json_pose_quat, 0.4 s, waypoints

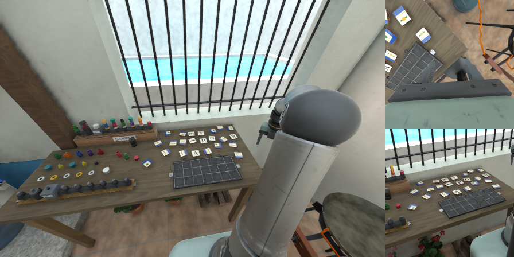R 427 -309 216, -1 0 -100, -65 -76 0, 66. Camera 18 137 703, 77 -11 -63, -14 -99 0
{"arm": {"position": [0.427, -0.309, 0.216], "rotation": [0.001, -0.937, 0.349, 0.005], "gripper": 0.066}}

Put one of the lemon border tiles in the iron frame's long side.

{"arm": {"position": [0.527, -0.285, 0.138], "rotation": [-0.002, -0.808, 0.590, 0.002]}}
